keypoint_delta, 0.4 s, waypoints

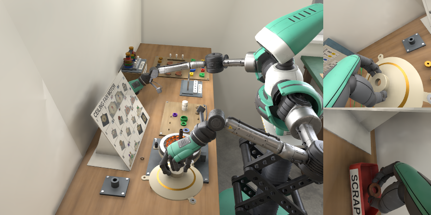R -168 903 1557, -42 85 31, -71 -10 -70, 28, tips 16 25 124, 24 68 126, 6 67 125, -10 43 56, -22 42 51. L 71 705 777, 0 100 -1, 99 0 14, 39, tips 15 -20 124, 24 -73 126, 6 -74 125, -10 -43 56, -22 -42 51. Base. Camera 926, 2 52 85, 100 -3 0

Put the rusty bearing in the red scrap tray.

R500503500490498489511501509t501516496i498490497m500494498r500500500l501500500 L500499500485499498516499502t501479495i499510498m500511497r500500500l500500500 B500500500
